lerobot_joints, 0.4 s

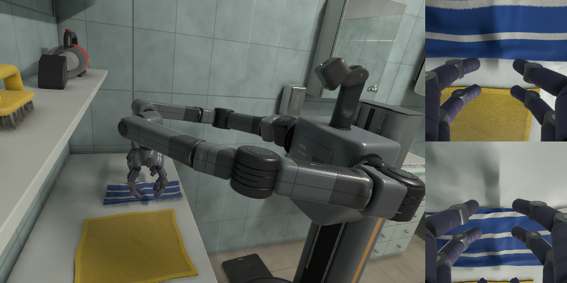R joints 71 67 -63 85 -99 99 16, 626 -400 920, 0 -1 -100, -100 0 0, 45, tips 22 -32 176, 22 32 176, -22 32 176, -22 -32 176. L joints 95 -12 -95 43 -82 89 -126, 625 -233 922, 0 0 -100, -100 0 0, 45, tips 22 32 176, 22 -32 176, -22 -32 176, -22 32 176. Torso joints 553. Camera 690 588 1445, -32 -88 -35, -95 30 11
{"right_j1.pos": 71.2, "right_j2.pos": 66.6, "right_j3.pos": -62.8, "right_j4.pos": 84.7, "right_j5.pos": -98.8, "right_j6.pos": 99.1, "right_j7.pos": 15.8, "right_grip.pos": 30, "right_thumb_x.pos": 22.3, "right_thumb_y.pos": -32.2, "right_thumb_z.pos": 175.8, "right_index_x.pos": 22.1, "right_index_y.pos": 32.1, "right_index_z.pos": 176.1, "right_middle_x.pos": -22.1, "right_middle_y.pos": 32.4, "right_middle_z.pos": 175.8, "right_ring_x.pos": -22.1, "right_ring_y.pos": -31.8, "right_ring_z.pos": 175.7, "left_j1.pos": 94.8, "left_j2.pos": -11.8, "left_j3.pos": -95.2, "left_j4.pos": 42.7, "left_j5.pos": -82.3, "left_j6.pos": 89.4, "left_j7.pos": -125.5, "left_grip.pos": 29, "left_thumb_x.pos": 22.1, "left_thumb_y.pos": 31.9, "left_thumb_z.pos": 175.9, "left_index_x.pos": 22.1, "left_index_y.pos": -31.8, "left_index_z.pos": 175.6, "left_middle_x.pos": -22.1, "left_middle_y.pos": -32.0, "left_middle_z.pos": 176.2, "left_ring_x.pos": -22.1, "left_ring_y.pos": 32.1, "left_ring_z.pos": 176.0, "t1.pos": 553.1}

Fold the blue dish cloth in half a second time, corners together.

{"right_j1.pos": 70.3, "right_j2.pos": 66.3, "right_j3.pos": -63.1, "right_j4.pos": 84.3, "right_j5.pos": -99.1, "right_j6.pos": 97.8, "right_j7.pos": 15.8, "right_grip.pos": 30, "right_thumb_x.pos": 22.3, "right_thumb_y.pos": -32.0, "right_thumb_z.pos": 175.5, "right_index_x.pos": 22.1, "right_index_y.pos": 32.1, "right_index_z.pos": 175.5, "right_middle_x.pos": -22.1, "right_middle_y.pos": 32.7, "right_middle_z.pos": 175.9, "right_ring_x.pos": -22.1, "right_ring_y.pos": -32.2, "right_ring_z.pos": 175.8, "left_j1.pos": 93.7, "left_j2.pos": -13.2, "left_j3.pos": -95.7, "left_j4.pos": 40.6, "left_j5.pos": -82.8, "left_j6.pos": 88.2, "left_j7.pos": -126.2, "left_grip.pos": 29, "left_thumb_x.pos": 22.1, "left_thumb_y.pos": 32.0, "left_thumb_z.pos": 176.0, "left_index_x.pos": 22.1, "left_index_y.pos": -32.3, "left_index_z.pos": 175.6, "left_middle_x.pos": -22.1, "left_middle_y.pos": -31.9, "left_middle_z.pos": 176.2, "left_ring_x.pos": -22.1, "left_ring_y.pos": 31.9, "left_ring_z.pos": 175.9, "t1.pos": 553.1}
